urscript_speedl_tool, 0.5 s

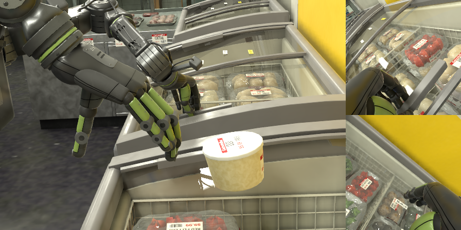R -79 246 579, 0 100 0, 100 0 -7, 96, tips 15 -12 123, 21 106 124, 4 106 125, -13 107 122, -28 104 102. L 20 460 1291, 19 98 7, -37 13 -92, 10, tips 16 -36 123, 21 -63 125, 4 -59 124, -13 -57 122, -28 -60 109. Camera 758, -2 34 94, 100 7 0

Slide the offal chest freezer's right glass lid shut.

speedl(in_tool([0.000, 0.000, 0.000, 0.00, 0.00, 0.00]), a=5) # right
rq_move(0) # right
set_thumb([0.000, 0.000, 0.000]) # right
set_index([0.000, 0.000, 0.000]) # right
set_middle([0.000, 0.000, 0.000]) # right
set_ring([0.000, 0.000, 0.000]) # right
set_little([0.000, 0.000, 0.000]) # right
speedl(in_tool([0.021, 0.056, -0.004, 0.00, 0.00, 0.00]), a=5) # left
rq_move(255) # left
set_thumb([-0.003, 0.002, -0.001]) # left
set_index([0.000, 0.000, 0.000]) # left
set_middle([0.000, 0.002, -0.003]) # left
set_ring([0.000, 0.000, 0.000]) # left
set_little([0.000, 0.000, 0.000]) # left
